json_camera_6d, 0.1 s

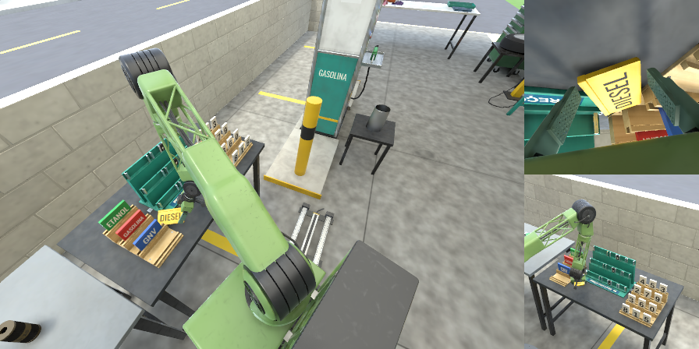R -418 198 1080, -50 65 58, 21 73 -65, 93. Base. Camera 966, 0 -66 -75
{"arm": {"position": [-0.418, 0.198, 1.080], "rotation": [0.842, 0.201, 0.501, 0.208, 0.734, -0.646], "gripper": 0.093}, "base": [0.000, 0.000, 0.000]}

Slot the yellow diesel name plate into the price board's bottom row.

{"arm": {"position": [-0.423, 0.205, 1.087], "rotation": [0.841, 0.203, 0.502, 0.209, 0.735, -0.646], "gripper": 0.093}, "base": [0.000, 0.000, 0.000]}
